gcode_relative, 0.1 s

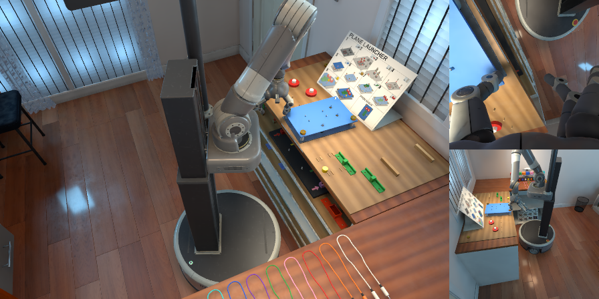R 252 316 881, -2 0 -100, -100 8 2, 84, tips 0 -55 176, 30 124 157, 0 52 178, -30 125 157. Base. Camera 85 -848 1955, -5 65 -76, 100 1 -5

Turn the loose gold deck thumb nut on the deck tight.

G91 G1 X0.7 Y7.0 Z-0.1 A0.0 B0.0 C0.0 S79.0
M100 (base) -0.2 0.0 0.0
